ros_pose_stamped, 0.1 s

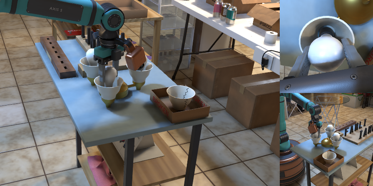R 699 0 131, 0 0 -100, 90 44 0, 57. Camera 261 -1155 726, 39 79 -47, 91 -42 5
pose: {position: {x: 0.6992, y: 0.0003, z: 0.1307}, orientation: {x: -0.527, y: -0.850, z: 0.001, w: 0.000}}
gripper: {position: 0.0571}

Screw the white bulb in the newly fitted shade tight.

pose: {position: {x: 0.6993, y: -0.0001, z: 0.1307}, orientation: {x: -0.755, y: -0.655, z: 0.001, w: 0.001}}
gripper: {position: 0.0523}
